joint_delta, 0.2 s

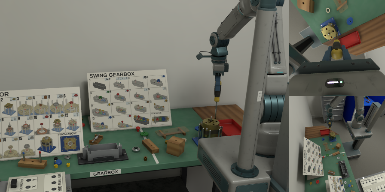R joints 8 16 13 116 -8 49 -59, 480 14 272, -2 -5 -100, 93 -36 0, 31. Torso joints 597. Base. Camera -1018 715 846, 91 -21 -36, -22 -97 2

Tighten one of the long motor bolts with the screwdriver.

R550494553511487486221491 B500500500
